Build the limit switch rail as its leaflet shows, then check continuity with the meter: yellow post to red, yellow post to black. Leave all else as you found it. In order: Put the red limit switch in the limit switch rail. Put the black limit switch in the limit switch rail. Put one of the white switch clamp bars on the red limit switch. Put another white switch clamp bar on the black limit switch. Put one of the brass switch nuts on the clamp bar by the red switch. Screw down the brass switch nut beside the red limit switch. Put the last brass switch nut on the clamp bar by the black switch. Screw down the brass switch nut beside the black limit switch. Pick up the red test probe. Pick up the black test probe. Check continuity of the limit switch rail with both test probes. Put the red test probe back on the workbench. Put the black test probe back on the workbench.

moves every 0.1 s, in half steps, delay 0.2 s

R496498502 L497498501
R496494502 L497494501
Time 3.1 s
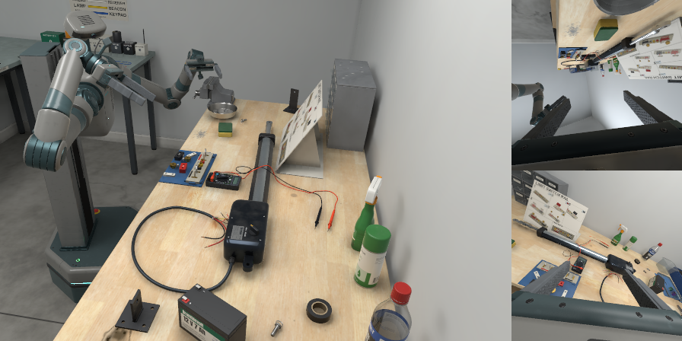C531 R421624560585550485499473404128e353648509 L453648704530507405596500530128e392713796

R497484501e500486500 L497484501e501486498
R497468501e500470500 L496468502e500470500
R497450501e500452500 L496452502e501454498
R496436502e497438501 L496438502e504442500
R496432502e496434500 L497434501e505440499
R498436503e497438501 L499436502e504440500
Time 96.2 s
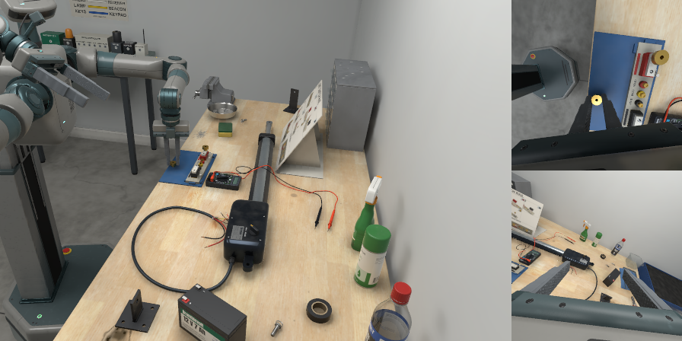C531 R412591475585550485499473404128e344614424 L432697587500600500599500511024e422630671

L512448495500450500500
L518470492500426500500
L524484491501408498500
L528492488501398498500
L528496488501394498500
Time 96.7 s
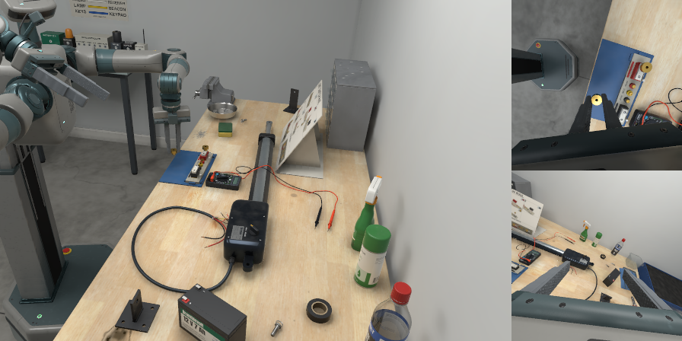C531 R411591475585550485499473404128e344614424 L434684586500600500594500534024e422622670

L528498488499392497500
L528498488498390499500
L526498487498390499500
L526498487498390499500
L526498487501392498500
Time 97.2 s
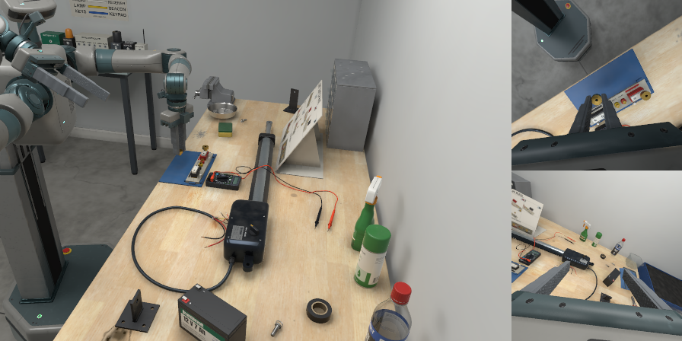C531 R411591475585550485499473404128e344614424 L439684584500600501553499585024e423621666

L528498488501392498500
L528498488500392500500
L528498488498392499500
L528498488498392499500
L528498488501392498500
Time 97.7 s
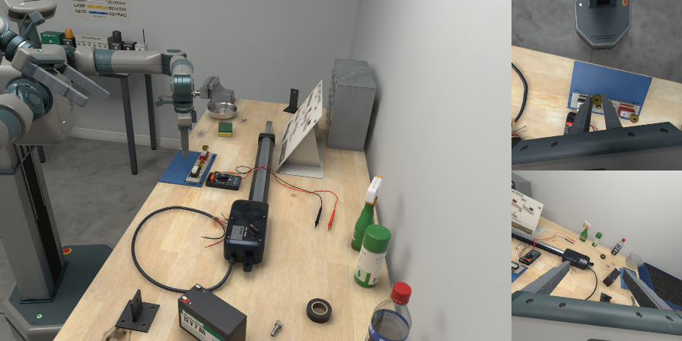C531 R411591475585550485499473404128e344614424 L446684580500600501472499596024e423621662

L528504488500394500500
L528510488500398500500
L529520486500406500500
L528528488501416498500
L521522491501442498500
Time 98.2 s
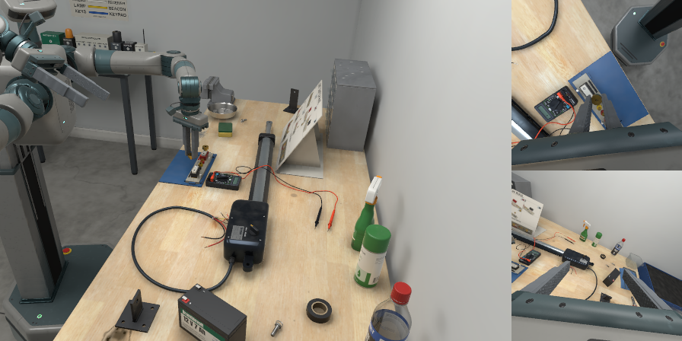C531 R411591475585550485499473404128e344614424 L451684578499600501417499556024e424622658

hold
L503502499
hold
hold
hold
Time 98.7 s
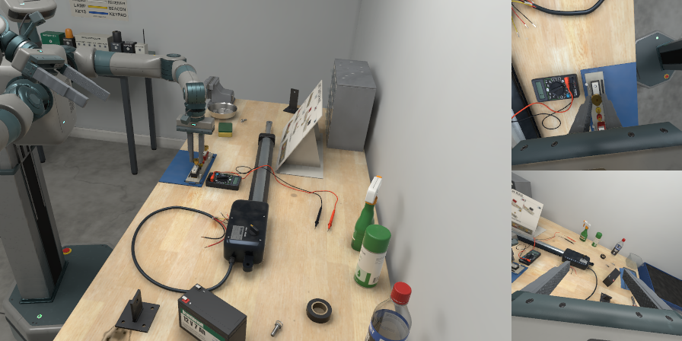C531 R411591475585550485499473404128e344614424 L456688576499600501401499514024e424624654

hold
L497500501498498499500
hold
L496504502
L498506503
L498508503
L499510502
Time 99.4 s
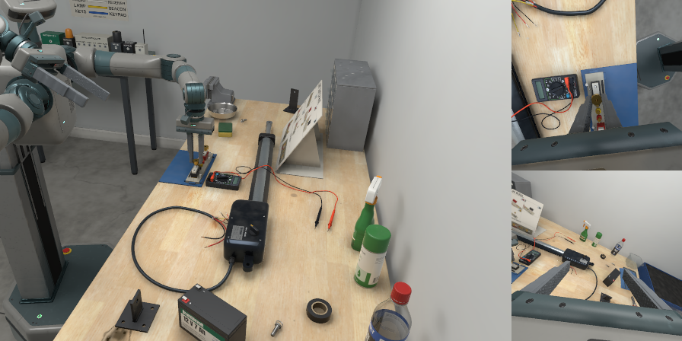C531 R411591475585550485499473404128e344614424 L456689575500600500401500513024e424624655

L497510501
L497508501
L497498501
hold
hold
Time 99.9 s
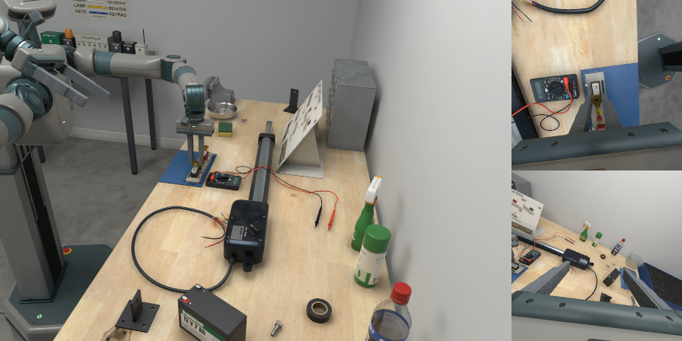C531 R411591475585550485499473404128e344614424 L456691576500600500401500513024e424625655

hold
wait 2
L496498502500548500500
L496498502499596502500
L496498502499636502500
L496498502500648500500
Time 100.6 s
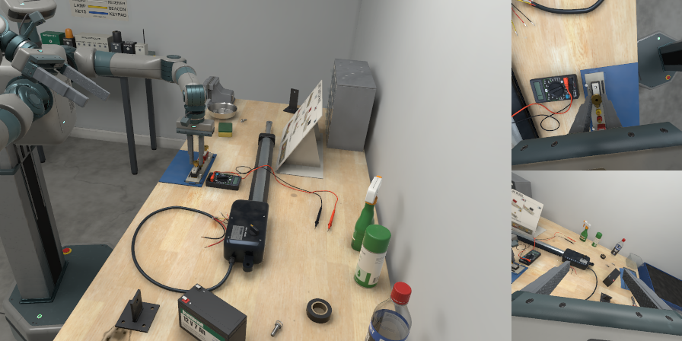C531 R411591475585550485499473404128e344614424 L456691576500600500401500517024e424625655

L496498502500652500500
L496498502500652500500
L496498502500652500500
L496498502500652500500
L497498501500652500500
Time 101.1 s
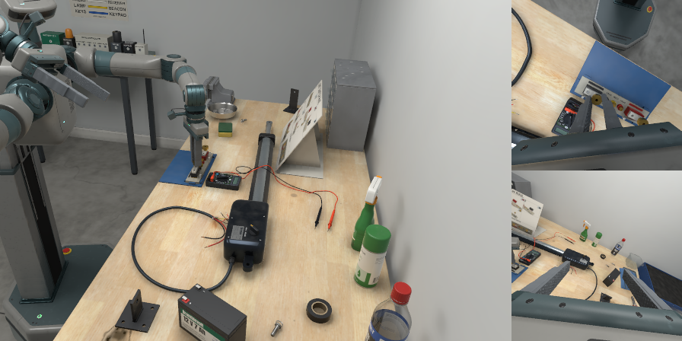C531 R411591475585550485499473404128e344614424 L456691575500600500461500592024e424624655

L499498502500652500500
L498498503502652501500
L498498503500654500500
L498498503500654500500
L498498503500654500500
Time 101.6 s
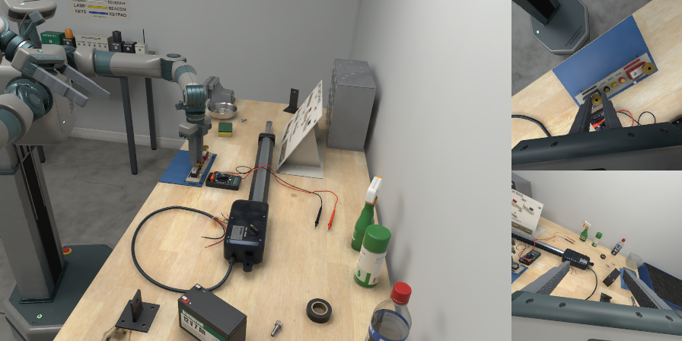C531 R411591475585550485499473404128e344614424 L456691575500600500562500578024e424624654

L498498503500652500500
L498498503500652500500
L498498503500652500500
L498498503500652500500
L498498503500652500500
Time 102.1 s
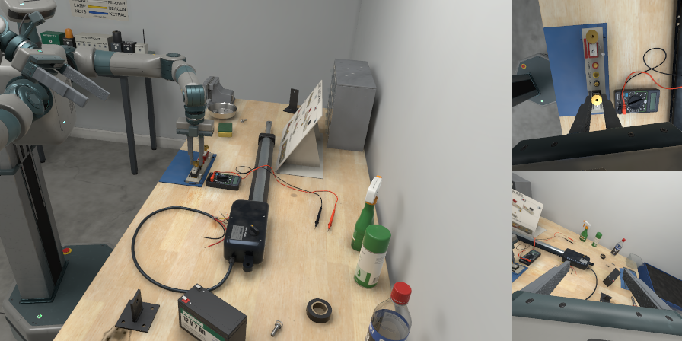C531 R411591475585550485499473404128e343614424 L456691575500600500598500482024e424623655

L499498502500652500500
L499498502501652498500
L499498502501654498500
L499498502501654498500
L498498503500654500500
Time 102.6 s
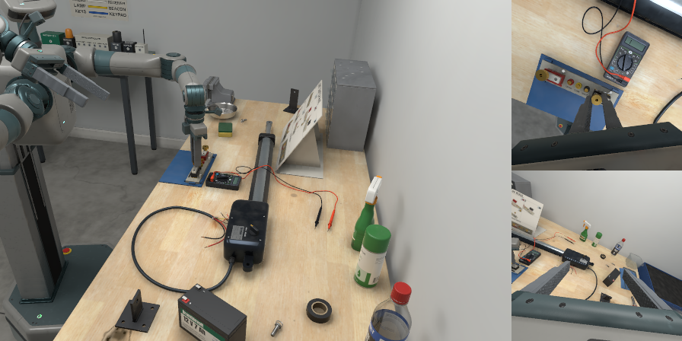C531 R411591475585550485499473404128e344614424 L456691575500600500532500405024e424623655

L498498503500652500500
L498498503500644500500
L496498502500604500500
L497498501500558500500
hold
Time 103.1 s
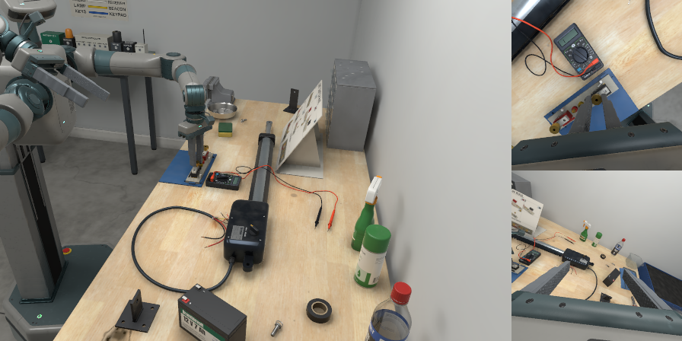C531 R411591475585550485499473404128e344614424 L456691575500600500432500427024e424623655

hold
L497498501500502500500
hold
hold
L496498502500500500510
hold
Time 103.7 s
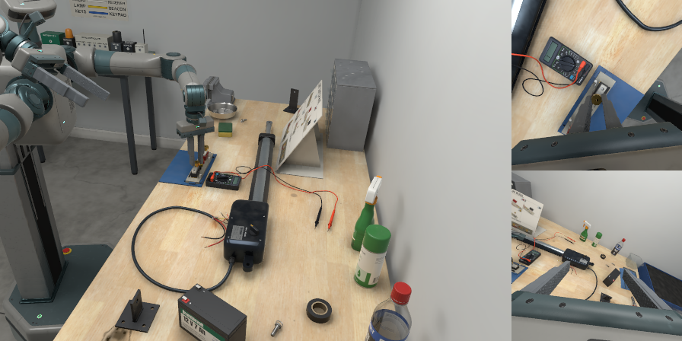C531 R411591475585550485499473404128e344614424 L456691576500600500416500446024e424623655

hold
hold
L499498502500476500500
L499498502500432500500
L499498502500388500500
L497498501500364500500
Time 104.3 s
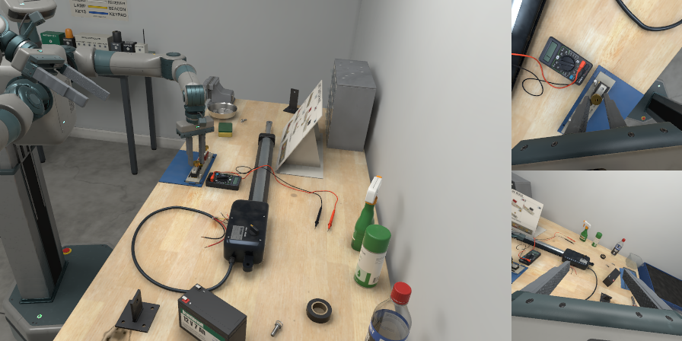C531 R411591475585550485499473404128e344614424 L456691576500600500417500445034e424623655

L497498501500354500500
L497498501500352500500
L499498502500352500500
L498498503500352500500
L498498503500352500500
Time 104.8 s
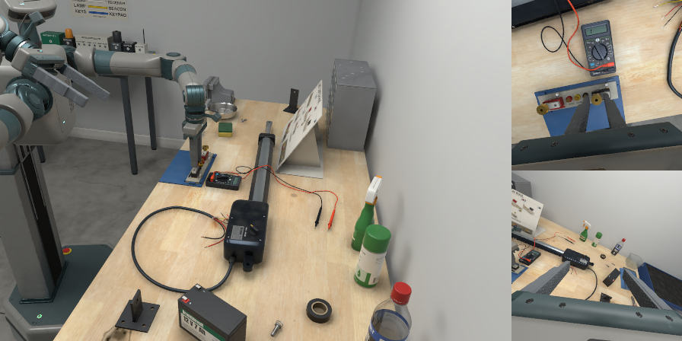C531 R411591475585550485499473404128e344614424 L456691575500600500490500400034e424623655

L496498502500352500500
L497498501500352500500
L497498501500352500500
L497498501500352500500
L497498501500352500500
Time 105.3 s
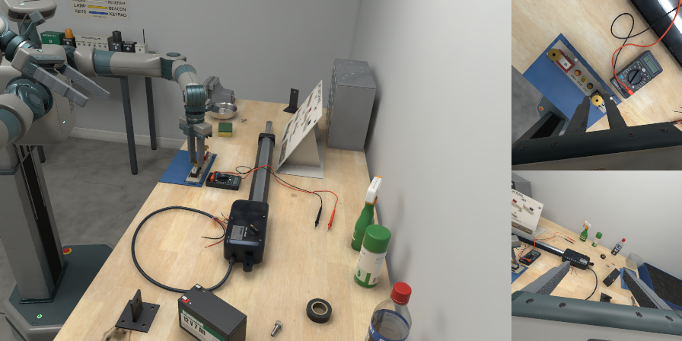C531 R411591475585550485499473404128e344614424 L456691576500600500581500441034e424623655

L499498502501352498500
L499498502501352498500
L498498503501352498500
L496498502500352500500
L496498502498352499500
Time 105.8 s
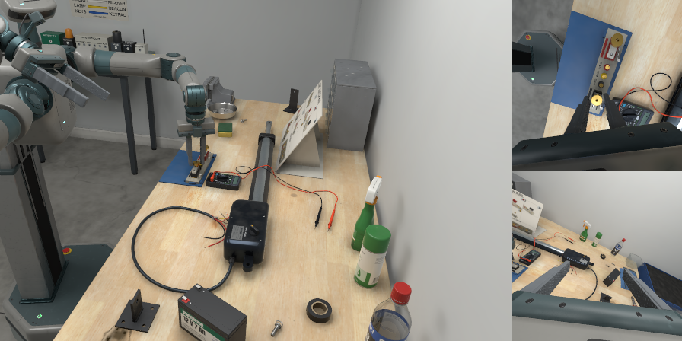C531 R411591475585550485499473404128e344614424 L456691575499600500595500531034e424623654

L497498501498352499500
L497498501500352500500
L497498501500352500500e499512497
L497498501500350500500
L499498502500350500500
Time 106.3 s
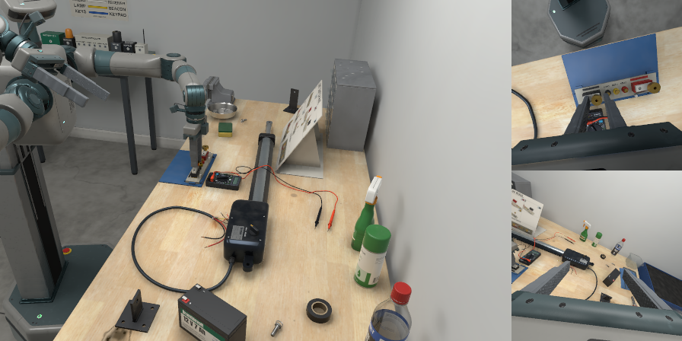C531 R411591475585550485499473404128e344614424 L456691575500600500511500599034e424623655

L498498503500352500500
L498498503500352500500
L496498502500352500500
L497498501500366500481
L497498501500408500500
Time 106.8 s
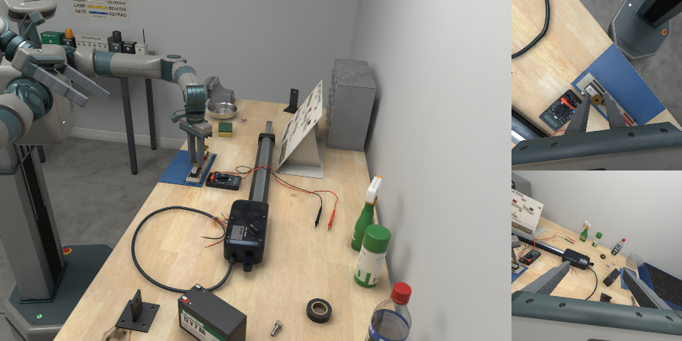C531 R411591475585550485499473404128e344614424 L456691575500600499426500567034e424625655

L497498501500452500500
hold
hold
hold
L497498501500514500500
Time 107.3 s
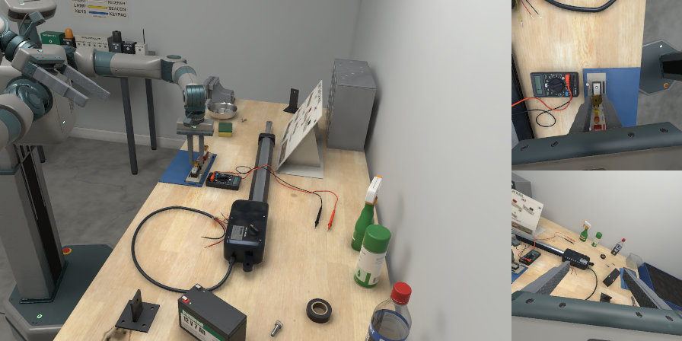C531 R411591475585550485499473404128e344614424 L456691575500600500400500503024e424625655

L497498501500554500500
L497498501500600500500
L497498501500630500500
L497498501500644500500
L496498502500646500500
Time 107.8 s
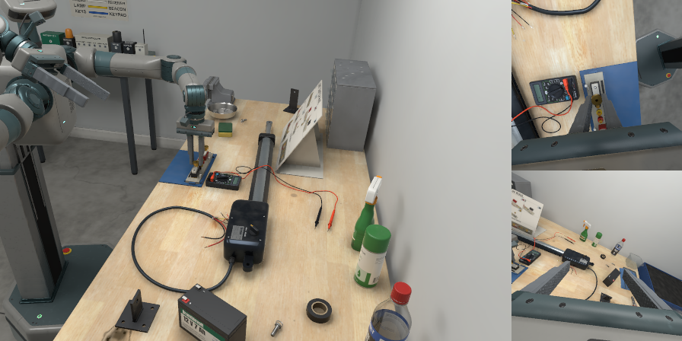C531 R411591475585550485499473404128e344614424 L456691575500600500403500525024e424625655

L496498502500648500500
L496498502500648500500
L496498502500648500500
L496498502500648500500
L497498501500648500500
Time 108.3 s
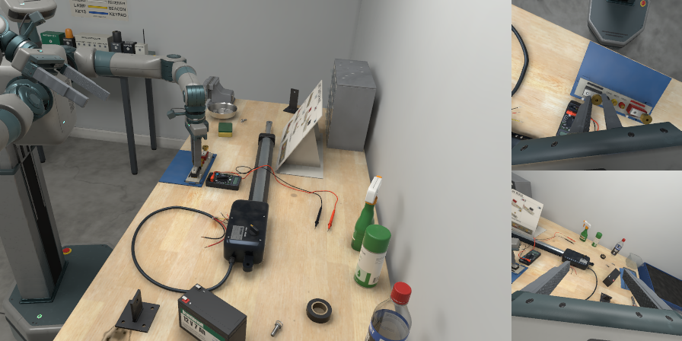C531 R411591475585550485499473404128e344614424 L456691575500600500471500596024e424624655

L497498501500648500500
L497498501500650500500
L497498501500650500500
L496498502500648500500
L498498503500648500500
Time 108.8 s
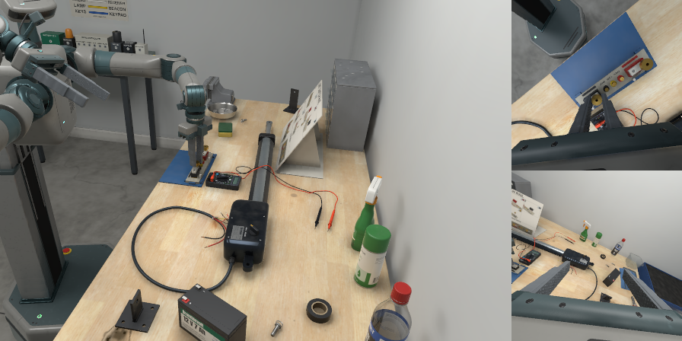C531 R411591475585550485499473404128e344614424 L456691575500600500568500573024e424624654

L498498503500648500500
L498498503500648500500
L498498503500648500500
L499498502500648500500
L499498502500648500500
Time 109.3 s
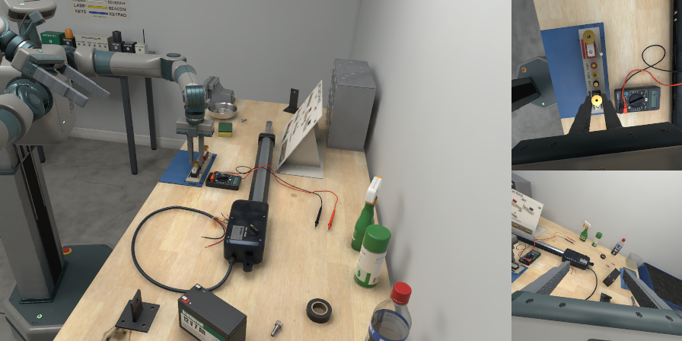C531 R411591475585550485499473404128e344614424 L456691575500600500599500488024e424623655

L499498502500648500500
L499498502500648500500
L499498502500648500500
L497498501500650500500
L496498502500650500500
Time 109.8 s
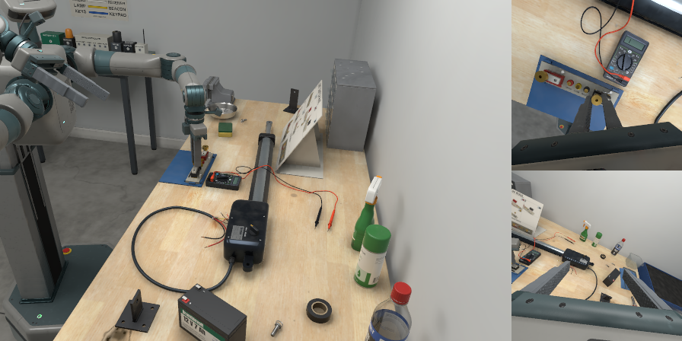C531 R411591475585550485499473404128e344614424 L456691575500600500540500408024e424623655

L496500502500648500500
L499498502500642500500
L499498502500606500500
L499498502500562500500
hold
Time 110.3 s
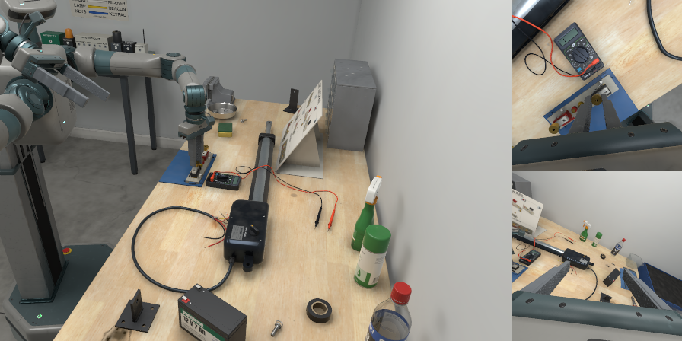C531 R411591475585550485499473404128e344614424 L456691575500600500433500426024e424623655

hold
hold
hold
L497498501501500498510
L497498501499500497509
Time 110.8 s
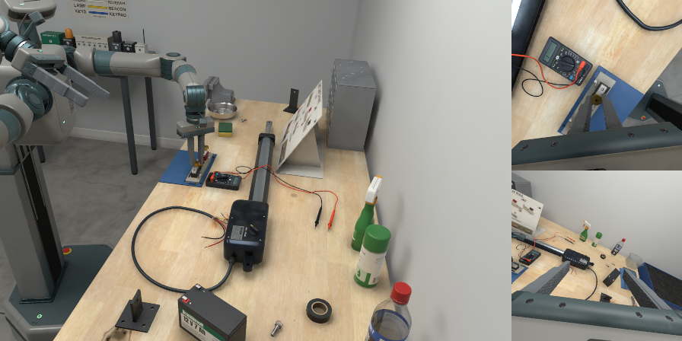C531 R411591475585550485499473404128e344614424 L456691575500600500416500446024e424623655

hold
hold
L498498503500480500500
L498498503500436500500
L498498503500392500500
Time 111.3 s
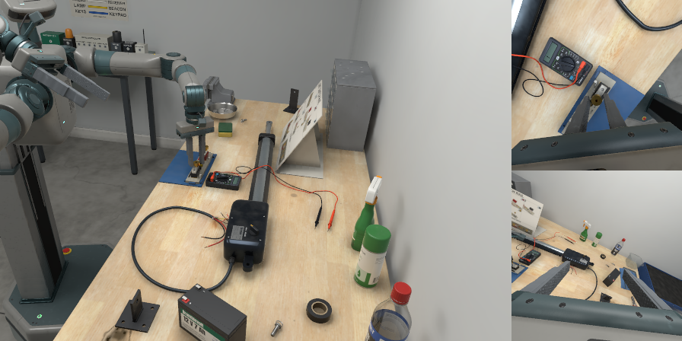C531 R411591475585550485499473404128e344614424 L456691575501600500416500446033e424623655

L496498502500364500500
L496498502500354500500
L497498501500352500500
L497498501500352500500
L497498501500352500500
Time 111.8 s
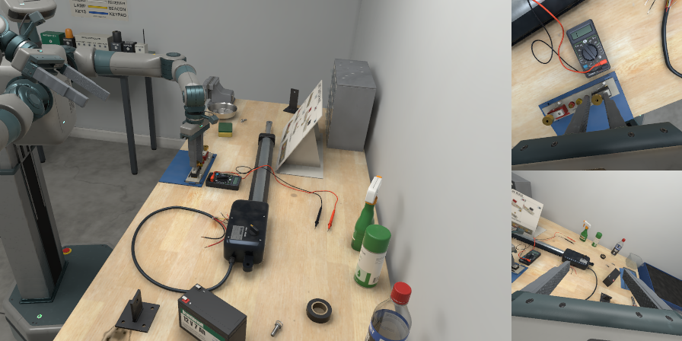C531 R411591475585550485499473404128e344614424 L456691576500600500458500409033e424623655

L496498502500352500500
L498498503500352500500
L499498502500352500500
L499498502500352500500
L497498501500352500500
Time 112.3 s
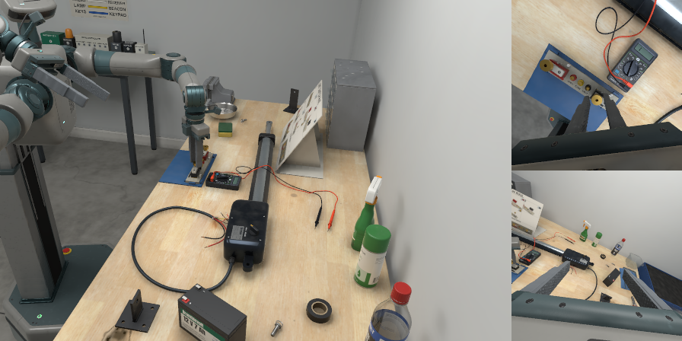C531 R411591475585550485499473404128e344614424 L456691576500600501566501425033e424623654

L497498501501352498500
L497498501501350498500
L497498501501350498500
L497498501498352499500
L497498501498352499500
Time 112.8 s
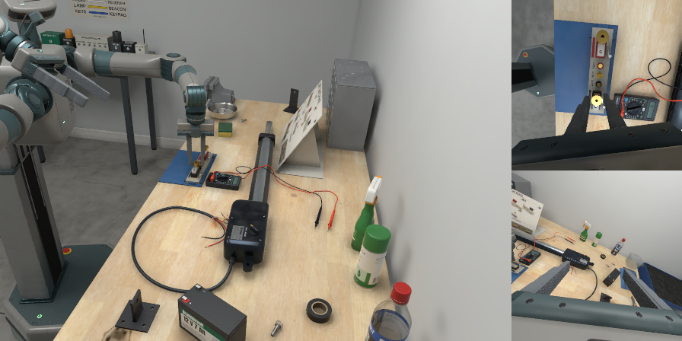C531 R411591475585550485499473404128e344614424 L456691575499600501598501519033e424623654

L498498503498352499500
L498498503500352500500
L498498503500352500500
L497498501500352500500
L497498501500352500500
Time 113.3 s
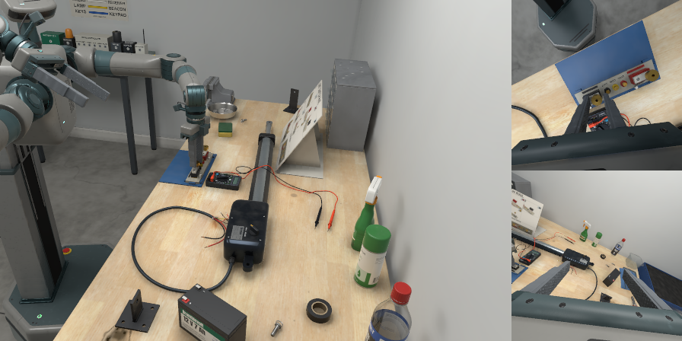C531 R411591475585550485499473404128e344614424 L456691575499600499533501594033e424624655

L497498501500352500500
L496498502500350500500
L498498503500350500500e500510496
L498498503500352500500
L499498502500362500482
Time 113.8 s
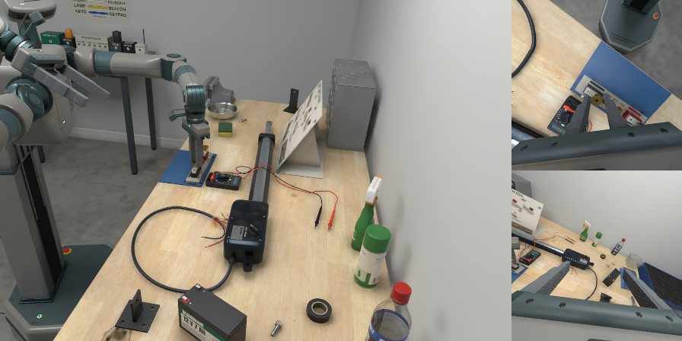C531 R411591475585550485499473404128e344614424 L456691575500600499435501576033e424624655

L497498501500402500500
L497498501
hold
hold
hold
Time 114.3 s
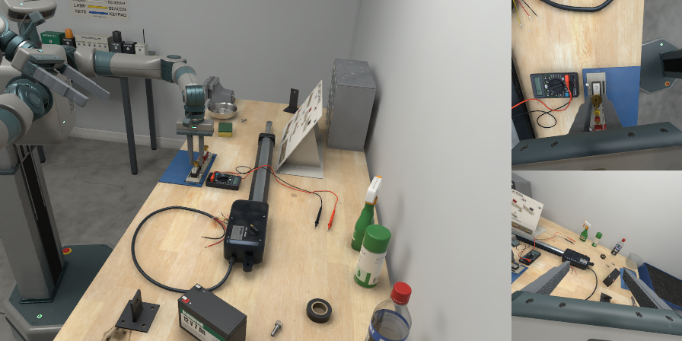C531 R411591475585550485499473404128e344614424 L456691576501600499400501503024e424625655

L497498501500510500500
L497498501500550500500
L497498501500596500500
L497498501500630500500
L497498501500642500500
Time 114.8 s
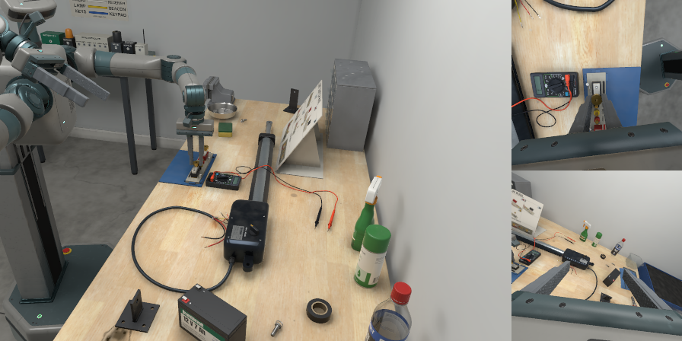C531 R411591475585550485499473404128e344614424 L456691576501600500400501508024e424625655

L497498501500646500500
L497498501500648500500
L497498501500648500500
L496498502500648500500
L496498502500648500500
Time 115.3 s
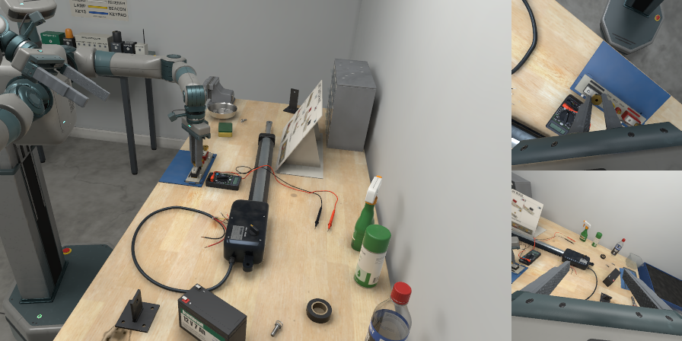C531 R411591475585550485499473404128e344614424 L456691575500600499449501586024e424625655

L496498502500648500500
L496498502500648500500
L496498502500648500500
L496498502500650500500
L496498502500650500500
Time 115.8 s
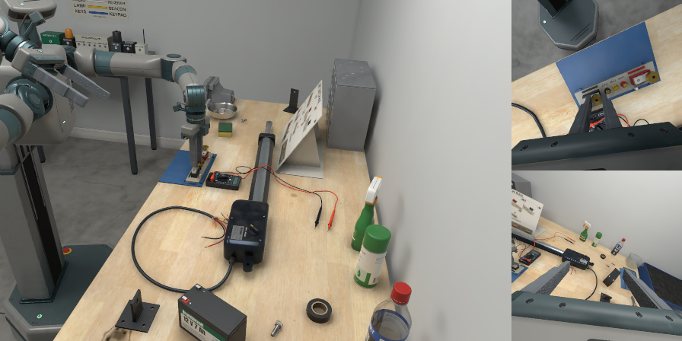C531 R411591475585550485499473404128e344614424 L456691575499600500549501587024e424624655

L496498502500648500500
L498498503500648500500
L498498503500648500500
L498498503500648500500
L498498503500648500500
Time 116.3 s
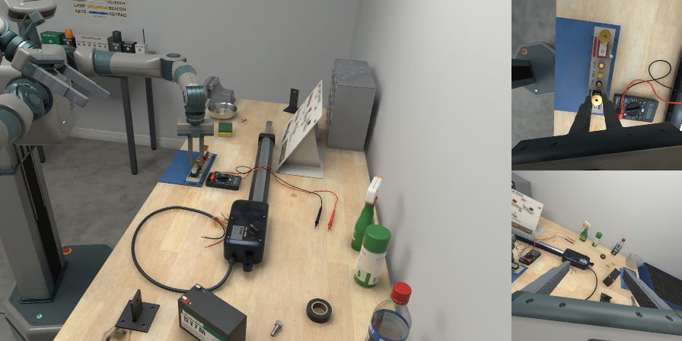C531 R411591475585550485499473404128e344614424 L456691575500600500600500502024e424624654

L498498503500648500500
L498498503500648500500
L498498503500648500500
L499500502500648500500
L499500502500648500500
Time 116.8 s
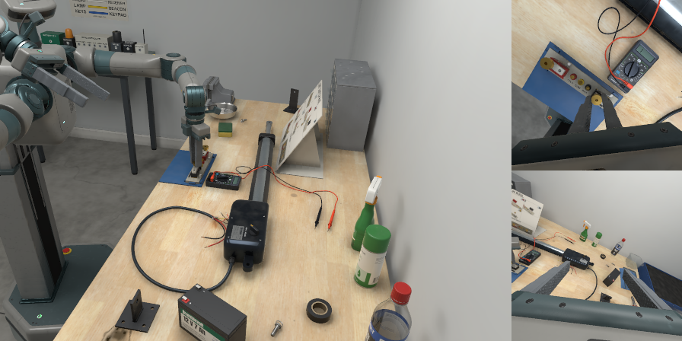C531 R411591475585550485499473404128e344614424 L456691575500600500552501414024e424623654

L499500502500648500500
L499500502498650499500
L499500502498646499500
L499500502498612499500
L499498502500566500500
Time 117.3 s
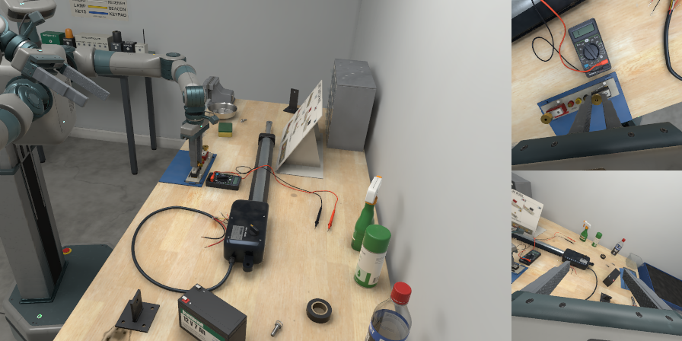C531 R411591475585550485499473404128e344614424 L456691575500600500452500412024e424623654

hold
hold
hold
hold
L499498502499500497510
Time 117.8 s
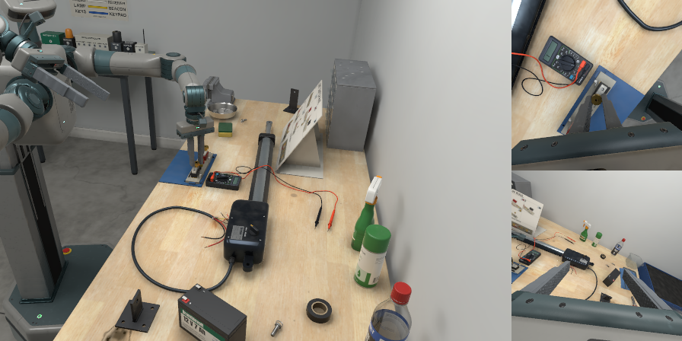C531 R411591475585550485499473404128e344614424 L456691576500600500416500445024e424623655

L499498502499500497509
hold
L497498501500500500500
L497498501500482500500
L497498501500440500500
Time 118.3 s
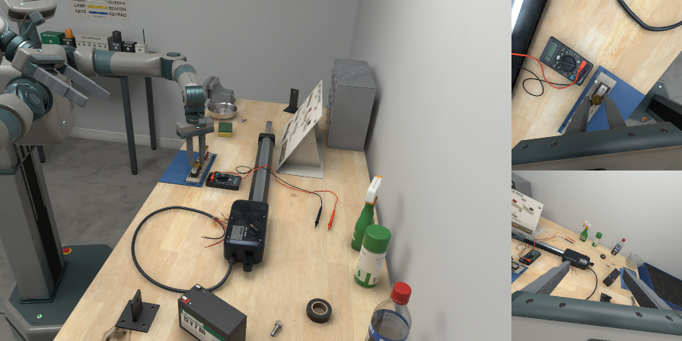C531 R411591475585550485499473404128e344614424 L456691575501600500416501446033e424623655

L497498501500396500500
L496498502500368500500
L496498502500356500500
L498498503500354500500
L499498502500352500500
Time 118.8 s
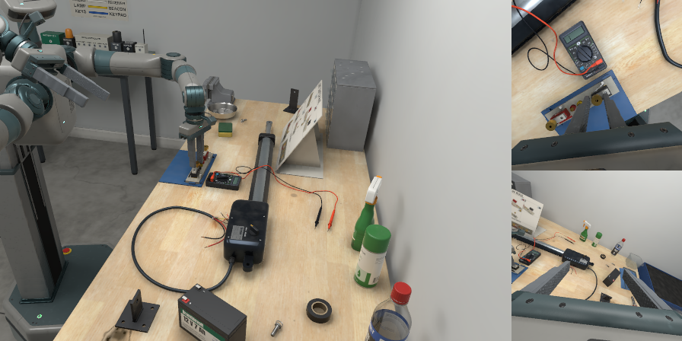C531 R411591475585550485499473404128e344614424 L456691575501600500457501410033e424623655

L497498501500352500500
L497498501500352500500
L497498501498352499500
L497498501498352499500
L496498502498352499500
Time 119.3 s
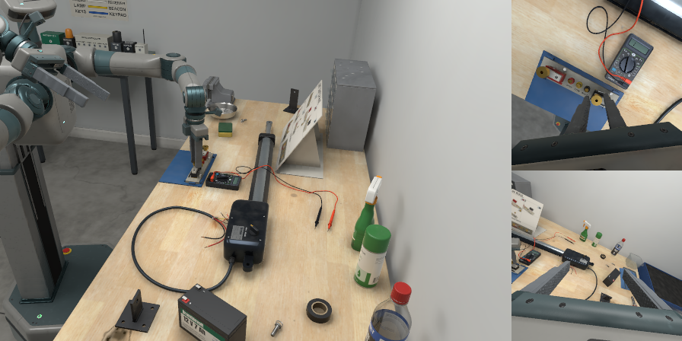C531 R411591475585550485499473404128e344614424 L456691575500600501547501412033e424623654

L496498502500352500500
L498498503500352500500
L499498502500352500500
L499498502500352500500
L497498501500350500500
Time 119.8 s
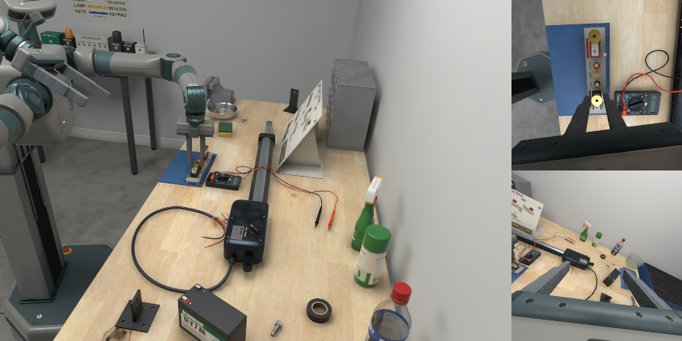C531 R411591475585550485499473404128e344614424 L456691575499600500600501507033e424624654

L497498501500350500500
L497498501500352500500
L497498501501352498500
L499498502501352498500
L499498502501352498500
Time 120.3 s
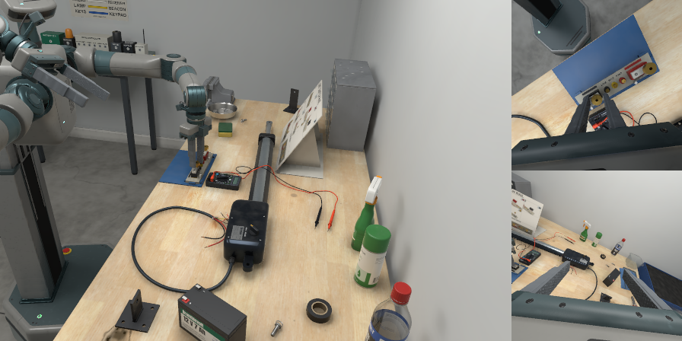C531 R411591475585550485499473404128e344614424 L456691575499600500544501590033e424624654

L499498502500352500500
L496498502498352499500
L496498502500352500500
L496498502500352500500
L497498501500352500500
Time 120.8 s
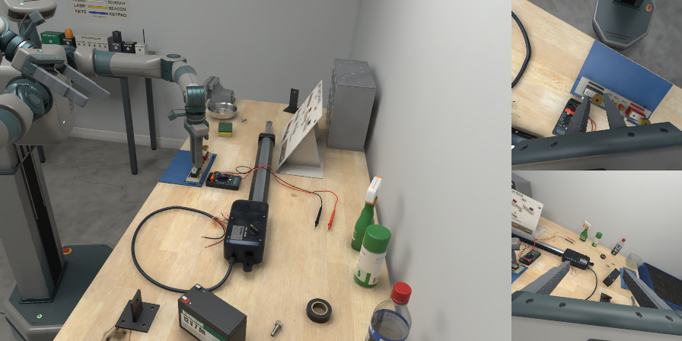C531 R411591475585550485499473404128e344614424 L456691575500600499445500583033e424624655

L497498501500360500482
L497498501500398500500
hold
L499498502500478500500
hold
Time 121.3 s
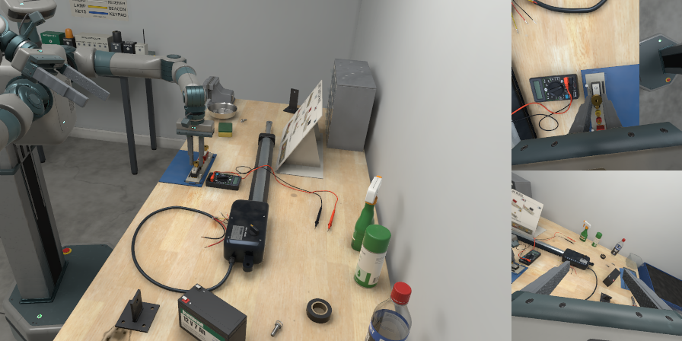C531 R411591475585550485499473404128e344614424 L456691575500600500400500506024e424625655

hold
L498498503500508500500
L498498503500546500500
L498498503500592500500
L498498503500626500500
